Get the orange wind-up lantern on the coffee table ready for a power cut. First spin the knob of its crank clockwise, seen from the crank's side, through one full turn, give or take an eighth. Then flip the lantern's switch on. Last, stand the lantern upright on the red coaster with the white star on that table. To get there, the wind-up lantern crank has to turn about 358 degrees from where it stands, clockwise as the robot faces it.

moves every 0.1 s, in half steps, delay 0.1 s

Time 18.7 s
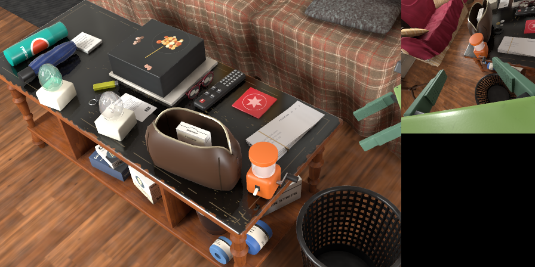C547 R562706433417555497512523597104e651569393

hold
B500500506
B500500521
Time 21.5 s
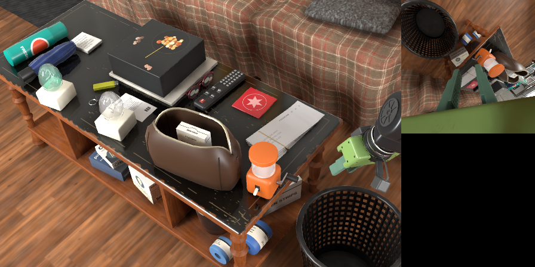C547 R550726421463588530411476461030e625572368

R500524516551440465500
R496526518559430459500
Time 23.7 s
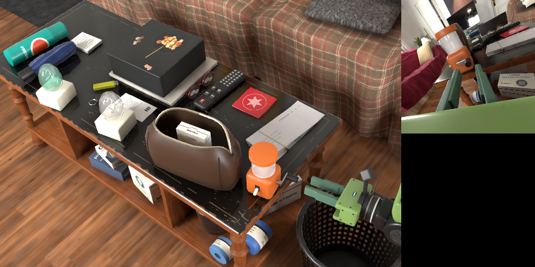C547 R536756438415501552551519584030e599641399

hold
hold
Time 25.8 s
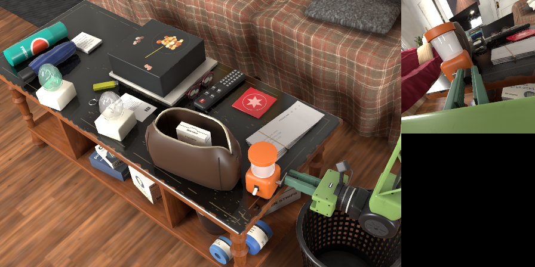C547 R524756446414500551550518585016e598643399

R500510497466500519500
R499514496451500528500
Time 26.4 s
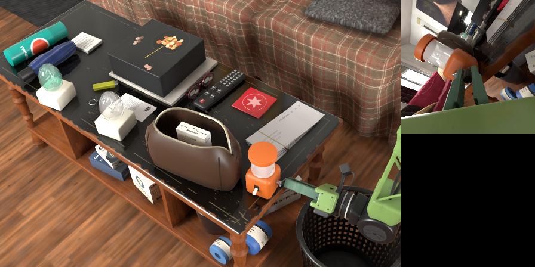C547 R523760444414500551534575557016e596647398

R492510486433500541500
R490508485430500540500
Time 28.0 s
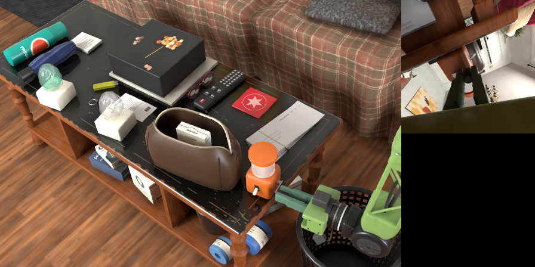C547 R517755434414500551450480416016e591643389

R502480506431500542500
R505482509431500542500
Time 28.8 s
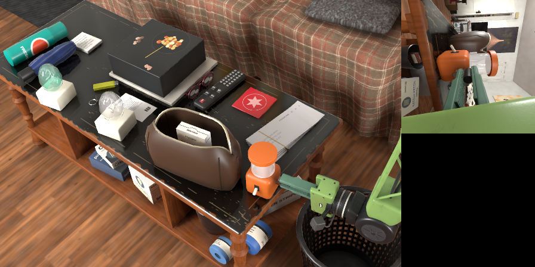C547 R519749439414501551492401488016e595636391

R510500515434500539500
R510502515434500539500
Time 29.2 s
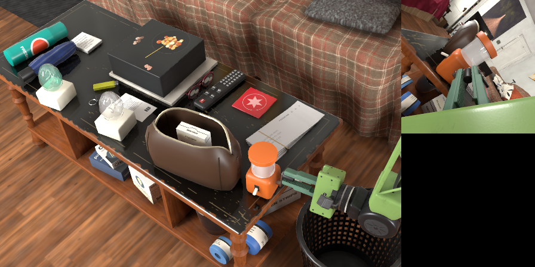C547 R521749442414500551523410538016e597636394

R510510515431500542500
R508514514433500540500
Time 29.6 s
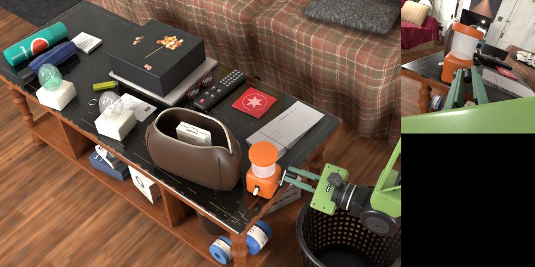C547 R523752445414500551545452575016e598639397

R502522506465500520500
R501520504480500511500
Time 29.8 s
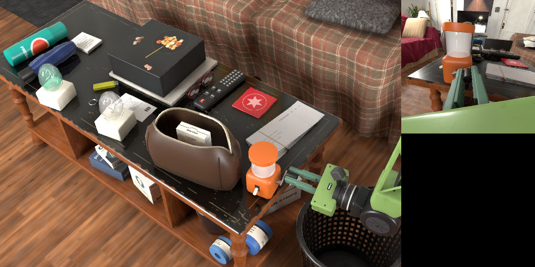C547 R524754446414500551549471582016e598641398

R500514500491500505500
R500508500
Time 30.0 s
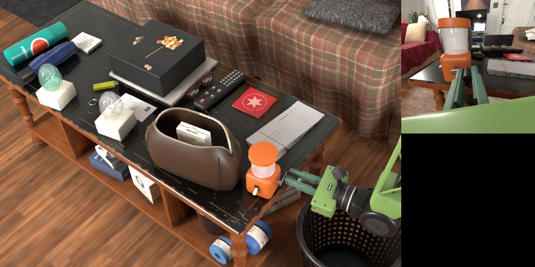C547 R524756446414500551550478584016e598643399

R500504500500500500500
hold
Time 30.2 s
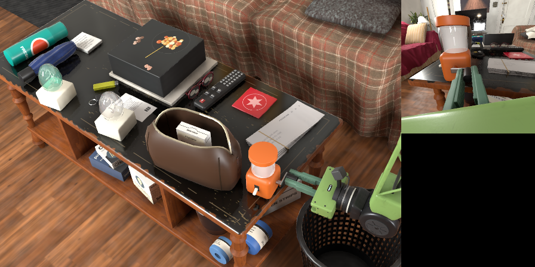C547 R524756446414500551550478584016e598643399

hold
R499500498500500500513
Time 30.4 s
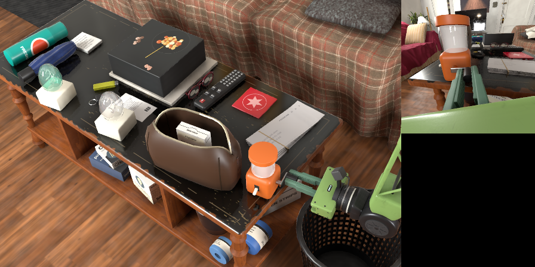C547 R524757446414500551550478584016e598644399

hold
R500500500
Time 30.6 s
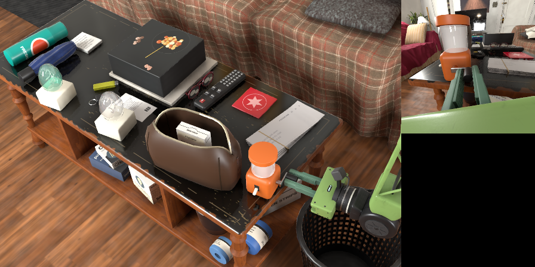C547 R524757446414500551550479584024e598644399

hold
hold
hold
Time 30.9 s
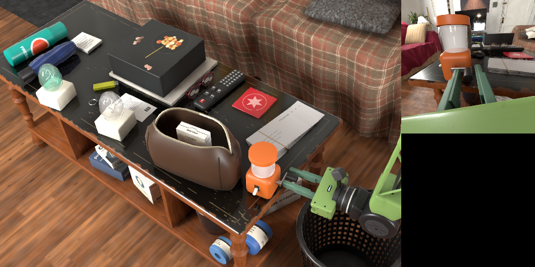C547 R524757446414500551550478584029e598644399

R514500492
R529500482
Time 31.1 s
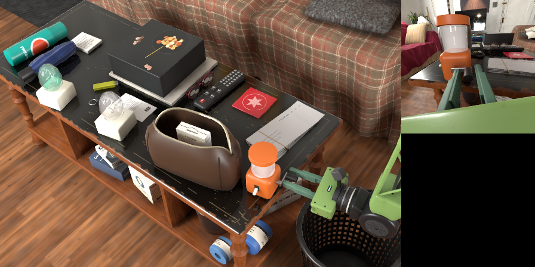C547 R524757446414500551550478584029e598644399

R545500472
R554500465
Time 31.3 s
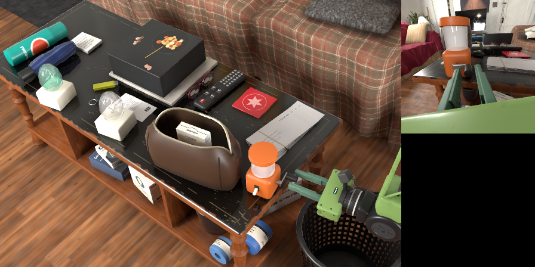C547 R528757443414500551550478584029e598643399

R549500462498502497500
R535502457493506495471
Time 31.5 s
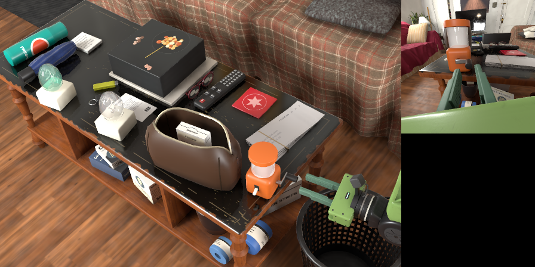C547 R534757439414501551550479584029e599642399

R510506454487510490500
R487510452479514483500
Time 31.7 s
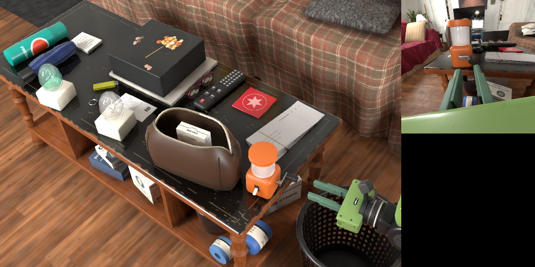C547 R538757434416505554552480583019e598639397

R474508451478518479500
R472510451480518478500
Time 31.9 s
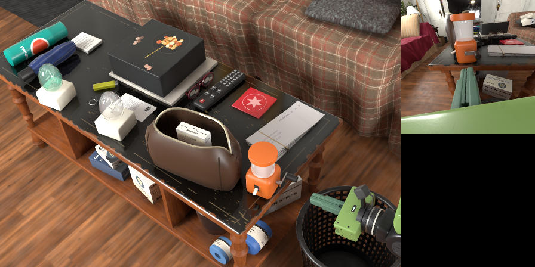C547 R535758429419515557555483582000e595635390

R469512458478518479500
R466510466477520480500
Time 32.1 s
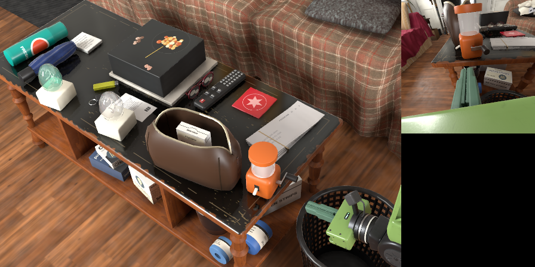C547 R532759424425526561559485579000e591629381

R454510480476518483500
R443512499476518486500
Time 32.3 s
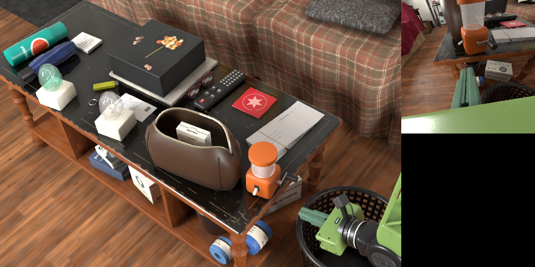C547 R528760420432536564564487576000e589625373

R436514515476518486500
R433512522479514486500
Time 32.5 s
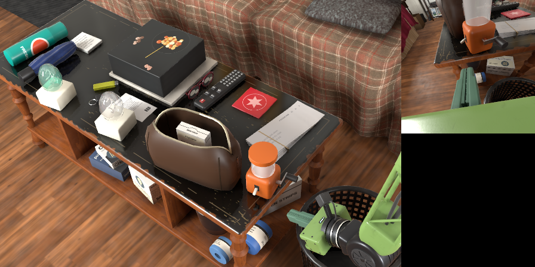C547 R521762421438545564568491572000e588622368

R446508519486510488500
R463506514491506492500
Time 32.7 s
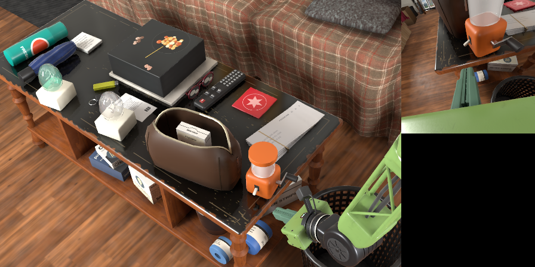C547 R514763424444552564572492569000e587622366

R481502505495504497500
hold
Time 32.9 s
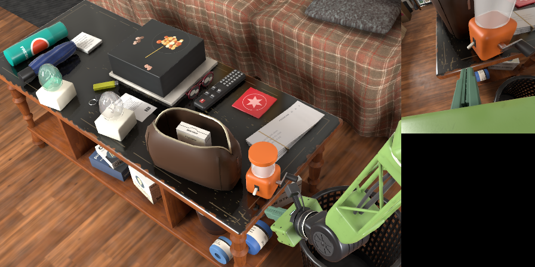C547 R510764425446555563573493568000e587623366

R500498500
hold
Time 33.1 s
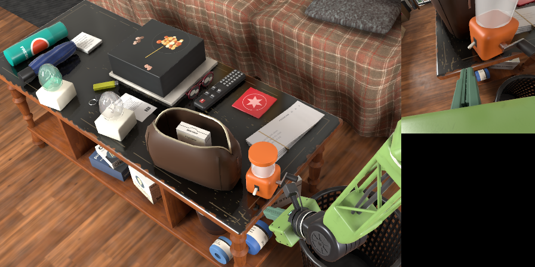C547 R510764425447556563573493568000e586623365

hold
hold
R495504509
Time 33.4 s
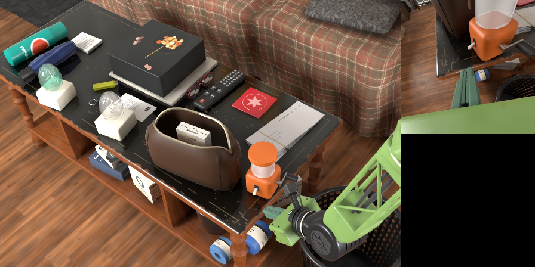C547 R510764425447556563573493568000e586623365

R488508520499498498500
R482512529
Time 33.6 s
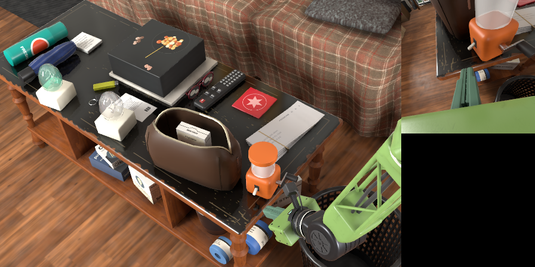C547 R509764427447556563573493568000e587624367

R478510533500498500500
R477510529
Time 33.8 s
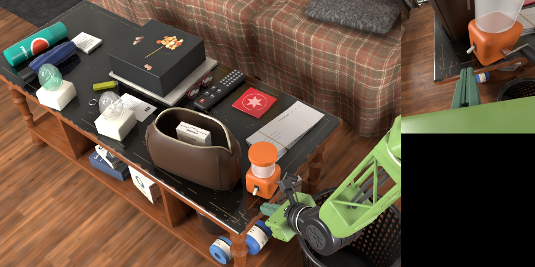C547 R508765429446556563573493568000e587625368

R480504523
R482502519
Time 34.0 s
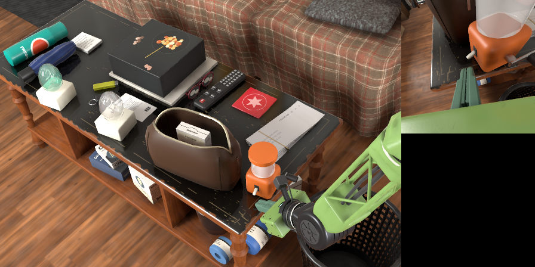C547 R504766433446556563572493569000e586628370

R487500516500498500500
R492492509
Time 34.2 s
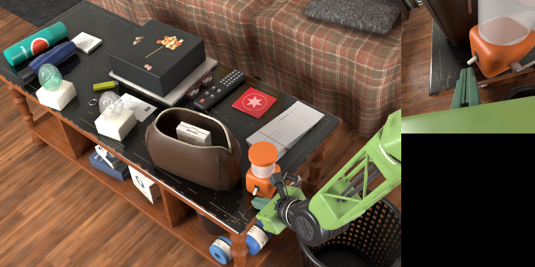C547 R503767435446556563572493569000e586629371

R497484502
R500482500
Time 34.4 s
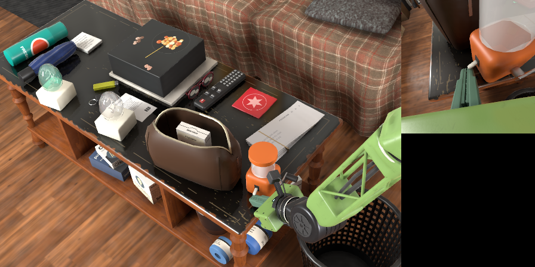C547 R502766436446557562572493569000e587629372

R500482500
R500488500
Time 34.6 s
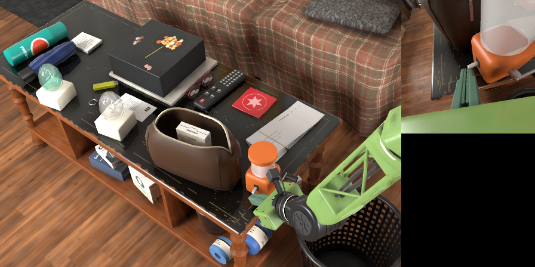C547 R502764436446556562572493569000e587627371

hold
hold
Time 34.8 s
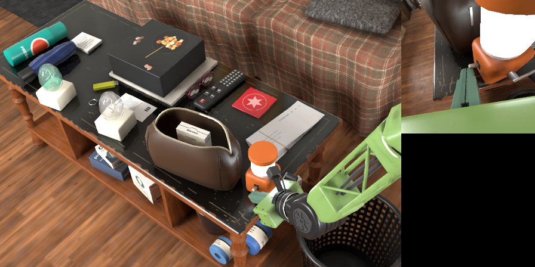C547 R502762436446556562572493569000e588626371

R511502489
R520496477
